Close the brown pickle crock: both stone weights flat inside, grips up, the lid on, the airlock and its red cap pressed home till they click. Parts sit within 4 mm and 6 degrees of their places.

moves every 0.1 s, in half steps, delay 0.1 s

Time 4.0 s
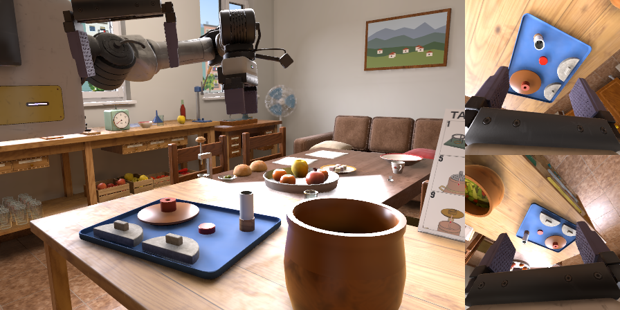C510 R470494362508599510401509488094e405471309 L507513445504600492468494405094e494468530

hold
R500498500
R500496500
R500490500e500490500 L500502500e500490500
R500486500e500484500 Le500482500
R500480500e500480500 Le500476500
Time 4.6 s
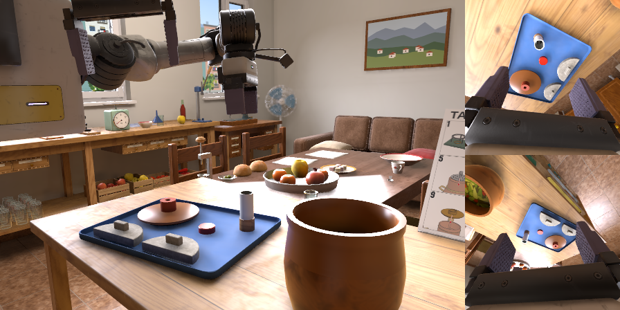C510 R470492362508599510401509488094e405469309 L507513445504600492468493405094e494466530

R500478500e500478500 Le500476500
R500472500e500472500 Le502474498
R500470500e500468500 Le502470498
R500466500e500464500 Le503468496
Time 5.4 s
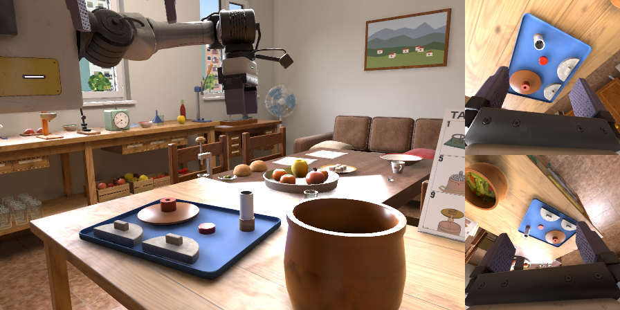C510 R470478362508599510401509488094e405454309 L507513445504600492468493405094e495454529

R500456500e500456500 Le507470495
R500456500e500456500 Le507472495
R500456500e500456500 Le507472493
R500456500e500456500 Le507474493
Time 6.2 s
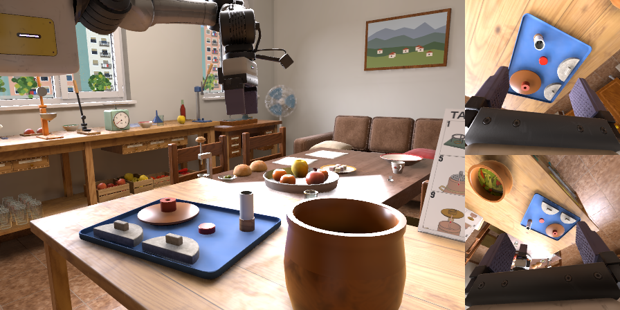C510 R470459362508599510401509487094e405436309 L507513445504600492468493405094e499443527

R500470500e500468500 Le505484495
R500472500e500472500 L500498500e505488497
R500476500e500476500 Le503490496
R500480500e500480500 Le503492496
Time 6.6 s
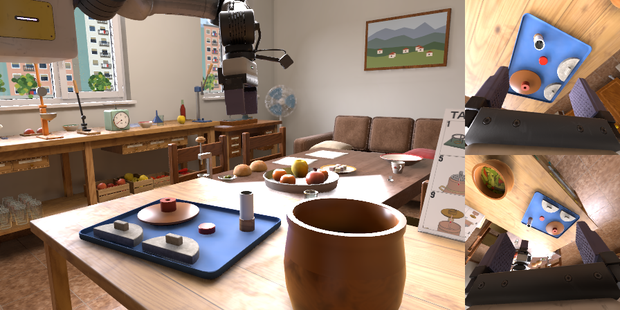C510 R470453362508599510401509487094e405430309 L507513445504600492468493405094e499441526

R500484500e500484500
R500488500
hold
hold
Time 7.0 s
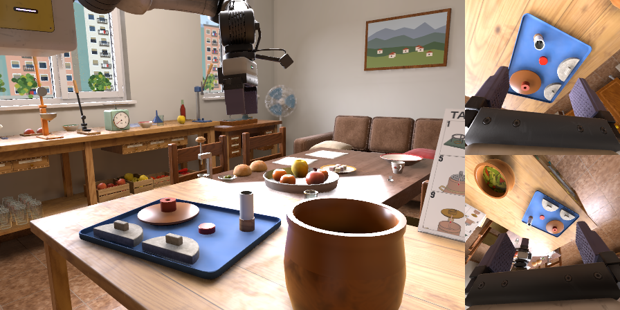C510 R470450362508599510401509488094e405428309 L507513445504600492468494405094e500440526

hold
L503502492500492500460
L505508485500482500460
L509518473502466500460
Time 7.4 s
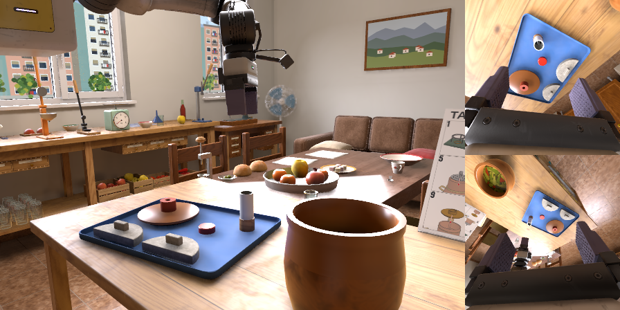C510 R470450362508599510401509488094e405428309 L507514444505600492474494404094e500443525

L515524462502454500500
L512530455500442502460
L503534458500434502460
L488538467502432502467
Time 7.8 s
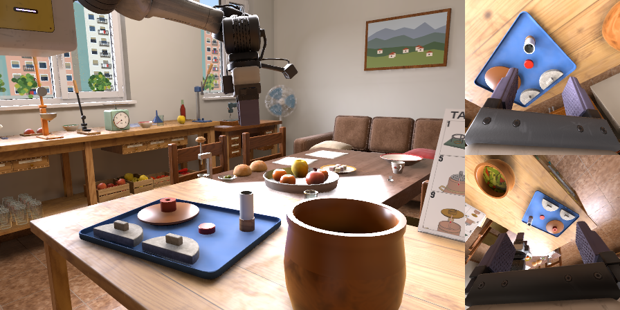C510 R470450362508599510401509488094e405427309 L509520436506600495515494401060e503459518

L472538475502430502500
L465538481502430502500
L462538485502430502500
L458538486500430502500
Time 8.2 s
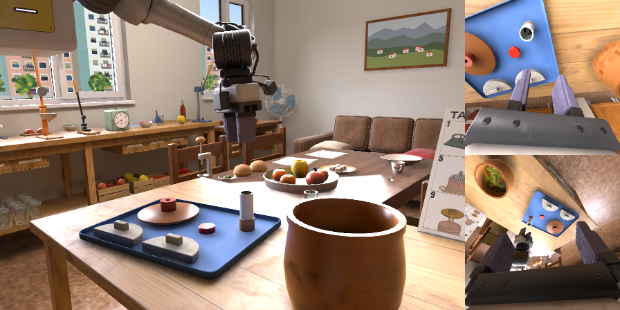C510 R470450362508599510401509488094e405427309 L503529431506600499562496421036e503472512

L456538486500430502500
L453540488500430502500
L451540487500430502500
L449540489500430502500
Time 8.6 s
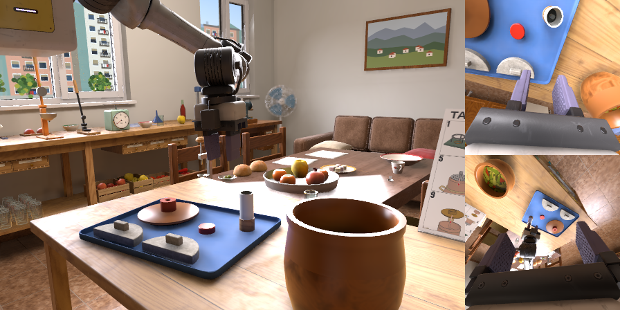C510 R470450362508599510401509488094e405427309 L493537428504600502592497462036e499483508

L449540491500430502500
L447540490498430502500e457558492
L445540492498430502500
L438542495498432502500
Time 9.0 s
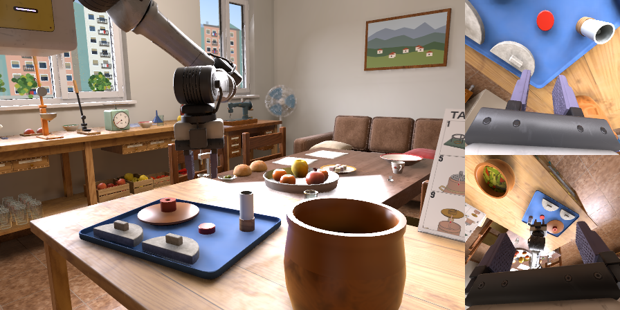C510 R470450362508599510401509487094e405427309 L481546426502600502599498513036e490496506

L435542499498432502500
L419542508498432502500
L403542521498434500500
L388540533498440500500
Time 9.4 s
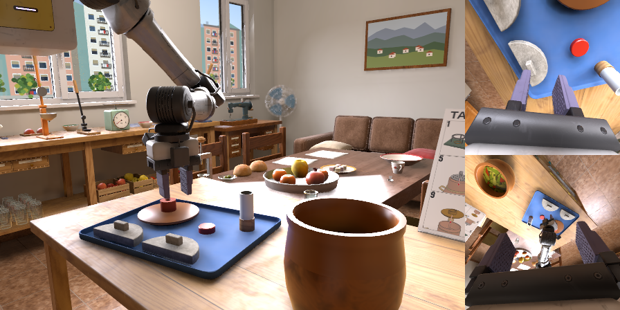C510 R470450362508599510401509488094e405427309 L464555428500600501581499559036e476507508

L387538541498448500500
L396532538498458500500
L411528533498468500500
R500500500 L435522523500478500500
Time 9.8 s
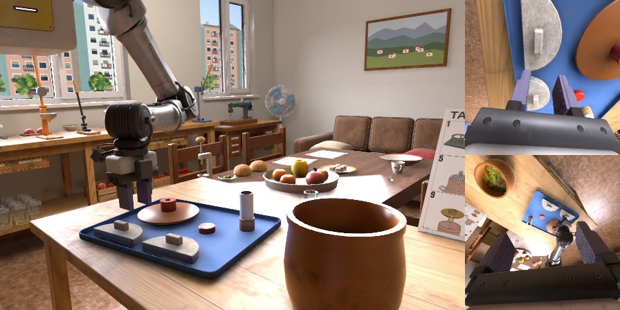C510 R470450362508599510401509488094e405427309 L442562436500600500558500582036e457511516

L461516513500488500500
L481510503
L494504501
hold
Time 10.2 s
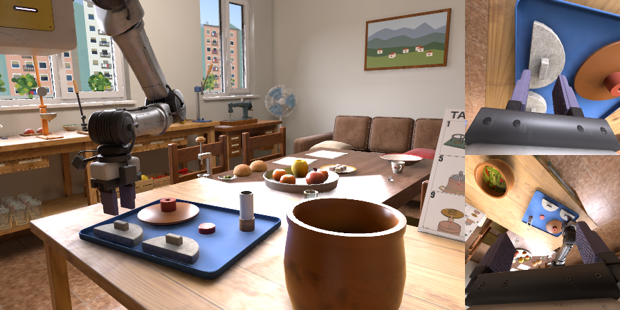C510 R470450362508599510401509488094e405427309 L437564437500600500553500585036e452512517

hold
hold
L502510500
L502520500
L500534502
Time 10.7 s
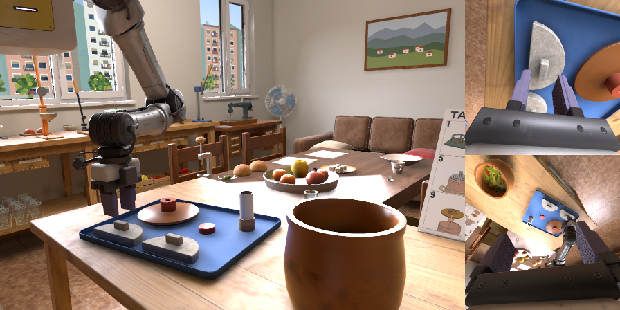C510 R470450362508599510401509488094e405427309 L437566438500600500553500585036e452512517

L500542500
L500536500
L500526500500500500464
L500516500
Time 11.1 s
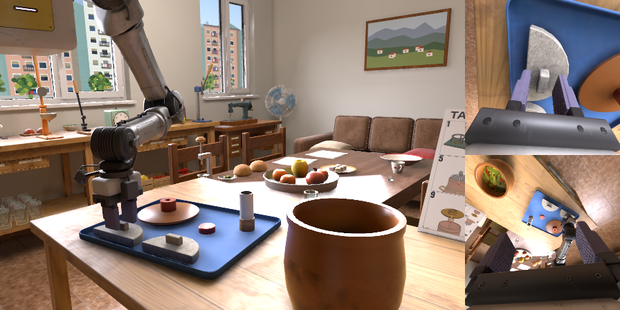C510 R470450362508599510401509488094e405427309 L437574438500600500554500584036e450513517

L500508500
hold
hold
hold
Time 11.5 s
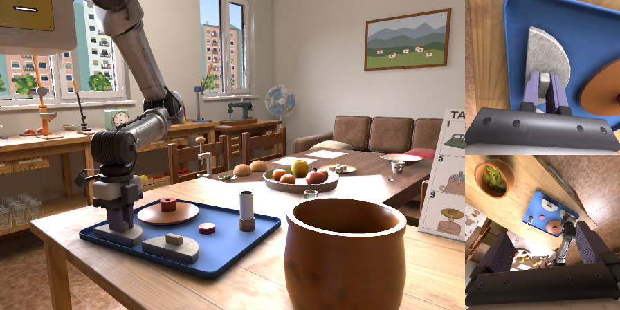C510 R470450362508599510401509488094e405427309 L437575438500600500554500584014e450513517

hold
hold
L500478500
L502456498
L513446484500504500500
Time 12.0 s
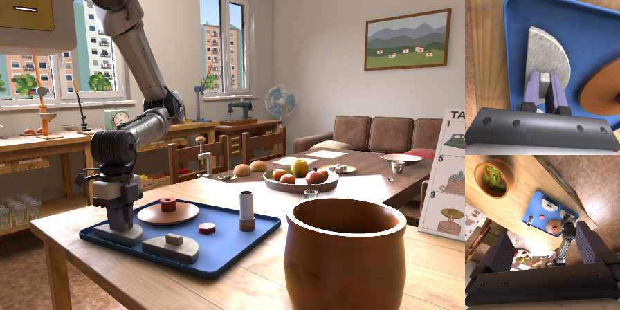C510 R470450362508599510401509488094e405427309 L437572438500600500554500584014e451513517

L528444466500512500500
L549444442500520502500
L566448425500528500500
L578450416500536500500e576516414
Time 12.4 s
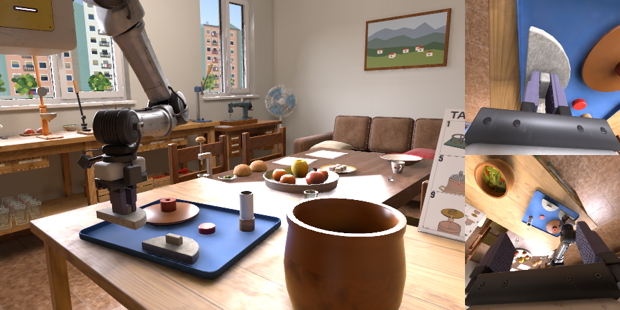C510 R470450362508599510401509488094e405427309 L444561429499600500562500578014e459516507

L584450416500544500500
L589448424500552500500
L592448431500560500500
L594448438500564500500
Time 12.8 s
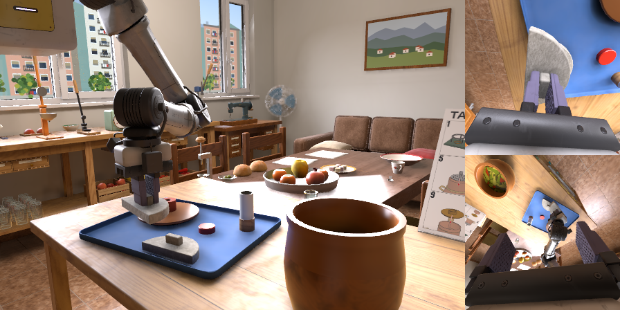C510 R470450362508599510401509488094e405427309 L462550412499600500585500552014e478515490

L594450442498566498500
L593454444498568498500
L593460446500570500500
L596462442500568500500
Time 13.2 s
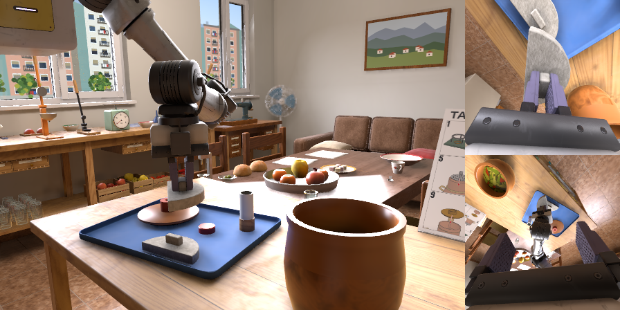C510 R470450362508599510401509488094e405427309 L482541400500600500600500505014e494505478

L596464440500568500500
L598468438500570500500
L599470436498570500500
L601474433498568498500
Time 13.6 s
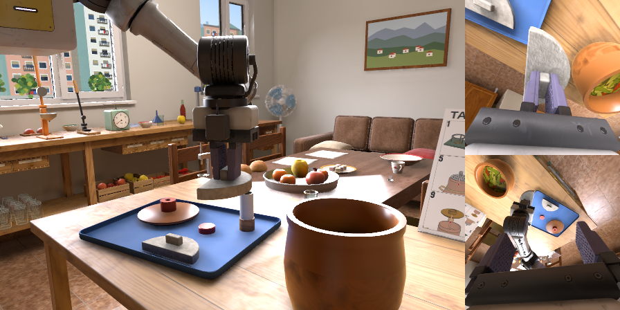C510 R470450362508599510401509488094e405427309 L503534387499600500590501456014e504495466

L604478431498568498500
L606486430500566500500
L604494429500562500500
L593504433498552498500
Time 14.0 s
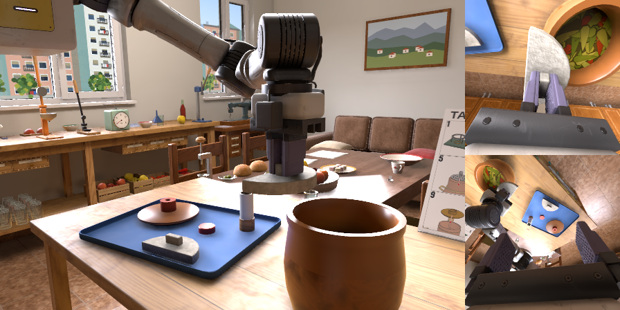C510 R470450362508599510401509488094e405427309 L525530372499600500558501419014e509486449

L577512445498540498500
L551520462500524498500
L531520477500512498500
L514514490
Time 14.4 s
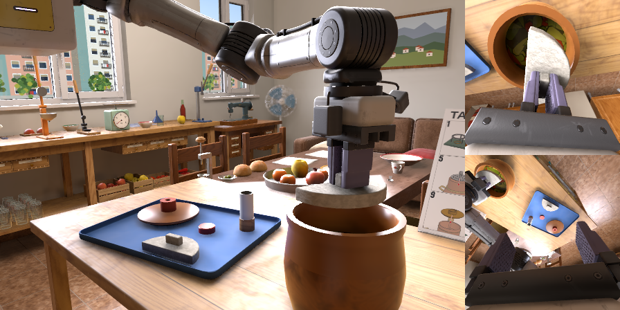C510 R470450362508599510401509487094e405427309 L540533362500600500536500407014e508481436

hold
L500500500
hold
L500502500
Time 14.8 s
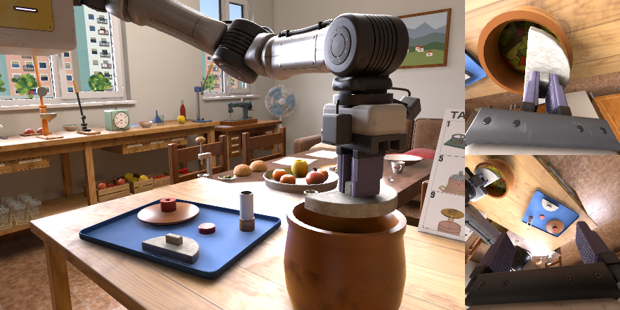C510 R470450362508599510401509487094e405427309 L541534361500600500535500406014e508481435

L500512498
L500528498
L500542500
L500550500
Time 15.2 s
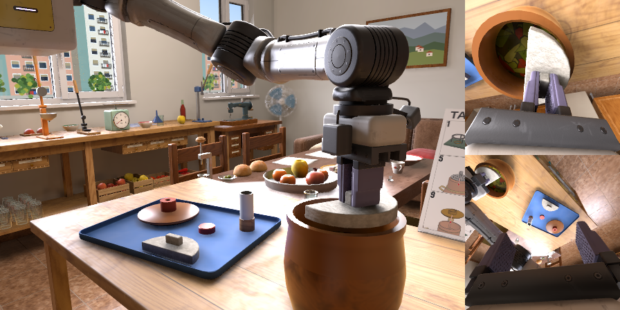C510 R470450362508599510401509488094e405427309 L541540361500600500535500406014e506483434

L500550500
L500546500
L500538500
L500530500
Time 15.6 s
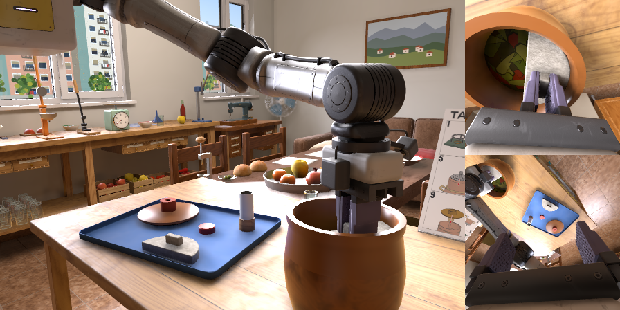C510 R470450362508599510401509488094e405427309 L541550361500600500535500406014e503486431

L500516498
hold
hold
L500502500500500500512
hold
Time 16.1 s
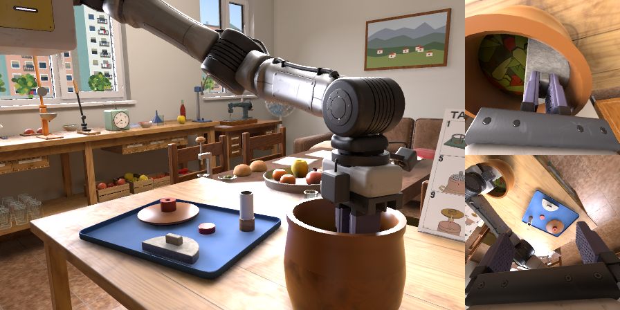C510 R470450362508599510401509487094e405427309 L541552361500600500535500406014e502487430

hold
hold
hold
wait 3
L500486500
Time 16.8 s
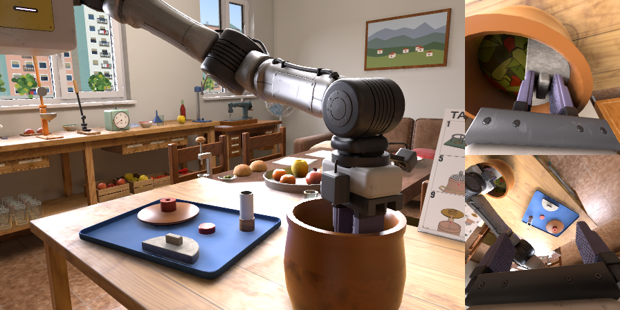C510 R470450362508599510401509488094e405427309 L541553361500600500535500406026e502487430

L502470500
L502450500
L498438502500502500500
L483438513500508500500
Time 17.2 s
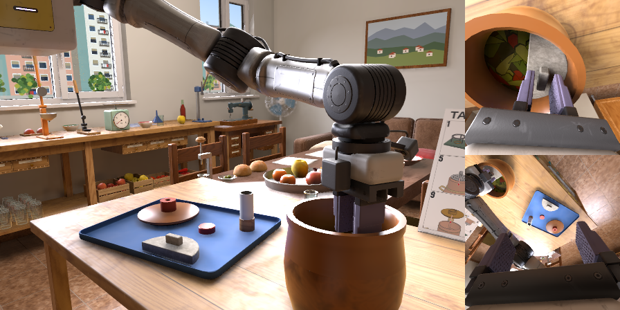C510 R470450362508599510401509488094e405427309 L541545361500600500535500406026e505485434

L462448530500516502510
L436466553502526502500
L414480570502534500500
L403496578500538500500
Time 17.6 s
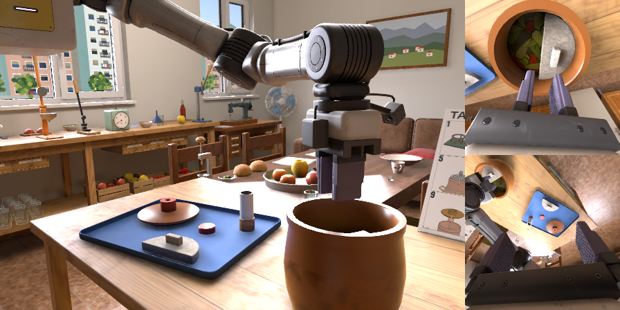C510 R470450362508599510401509487094e405427309 L531535369500600500521500402026e509486450

L398506579500540502500
L398514579502540502500e501504587
L398520579502540502500
L401526578500540502500
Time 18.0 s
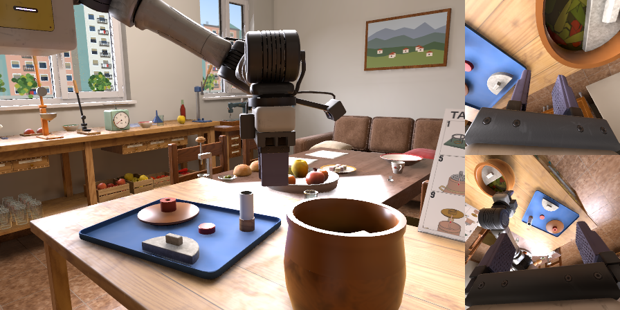C510 R470450362508599510401509488094e405427309 L510536385501600500493500400036e509487469

L399534577500538502500
L403542576502536502500
L405550574502536500500
L410558571500532500500
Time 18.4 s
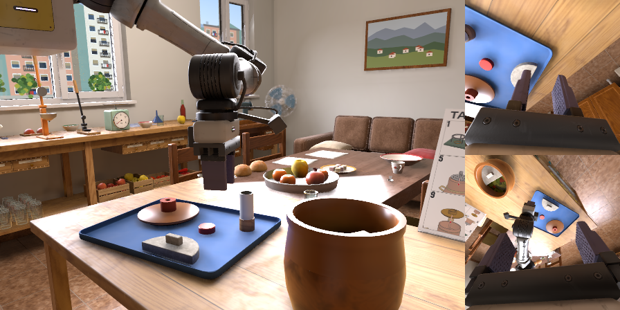C510 R470450362508599510401509488094e405427309 L489543402500600500466500406036e506489482

L417566566500528502500
L432572553500522502500
L448570539500514500500
L467556525500508500500
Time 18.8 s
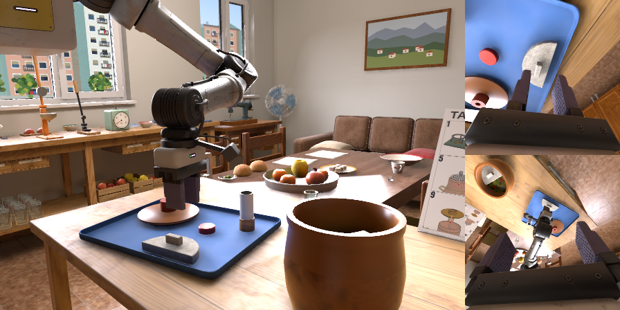C510 R470450362508599510401509488094e405427309 L473558414500600500449500414036e500494490

L483540513
L495520505
hold
hold
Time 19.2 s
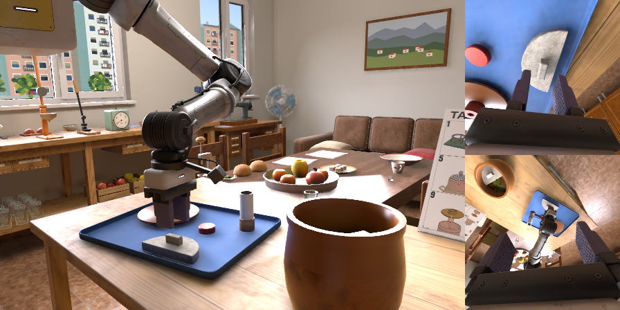C510 R470450362508599510401509488094e405427309 L470565417500600500447500415036e498496490

L500510500
L500522500
L498534500
L498540500
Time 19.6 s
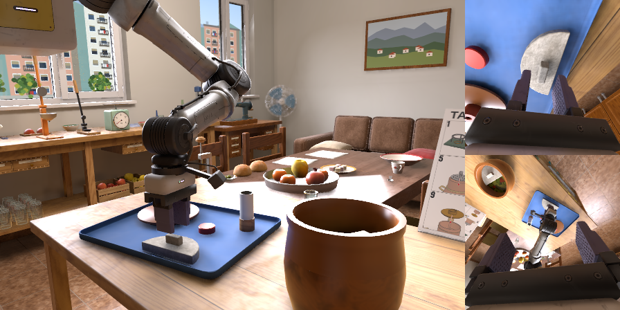C510 R470450362508599510401509488094e405427309 L470569417500600500447500415036e497497490

L500536500
L502528500502502500464
L502516500
L500506500500500500500
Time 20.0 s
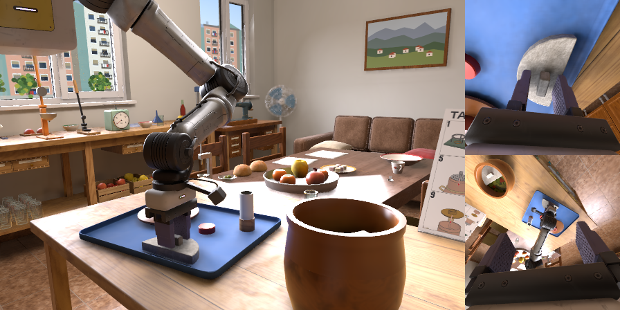C510 R470450362508599510401509488094e405427309 L470575417500600501446500416036e496500488

L500502500
hold
hold
hold
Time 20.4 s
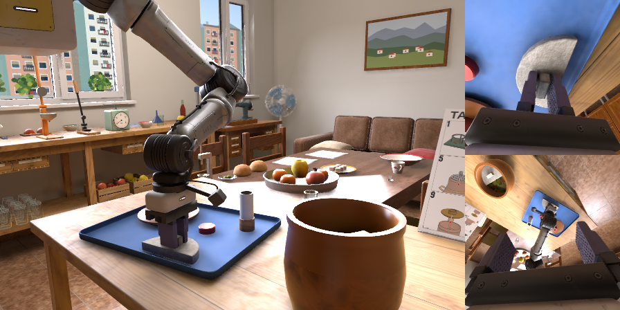C510 R470450362508599510401509487094e405427309 L470575417500600500447500416014e496500488

hold
hold
L500478500
L500456500
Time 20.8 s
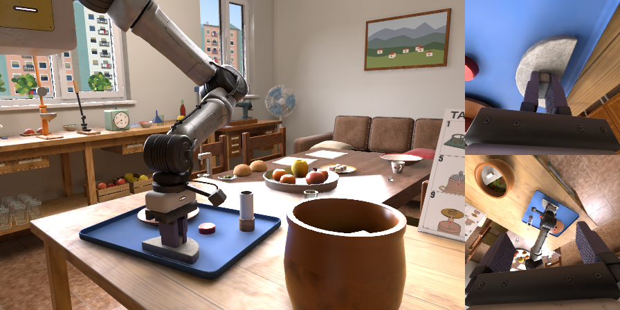C510 R470450362508599510401509488094e405427309 L469574417500600501447500415014e496499489

L505434497500498500500
L512420492500496500500
L528406483500488500500
L544400471500480500500
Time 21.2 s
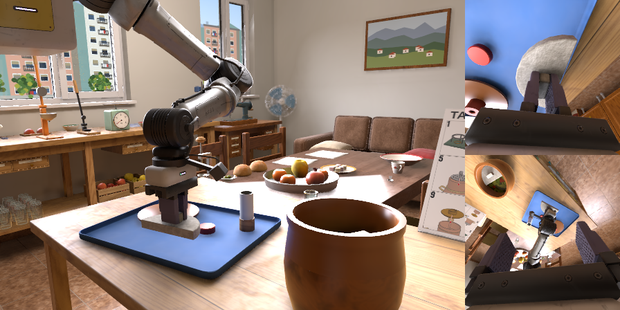C510 R470450362508599510401509488094e405427309 L472558415500600500450500413014e501493490

L562406458500474500500
L574420450500468500500
L585434444500464500500
L590446441500462500500
